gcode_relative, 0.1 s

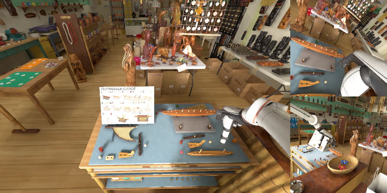R 539 -41 251, 0 0 -100, 100 0 0, 136, tips 21 -16 175, 33 148 177, 9 149 178, -14 57 94, -30 56 85. Base. Camera 23 190 781, 72 30 -62, 38 -92 0

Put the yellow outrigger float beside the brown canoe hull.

M100 (base) 7.7 2.8 0.0
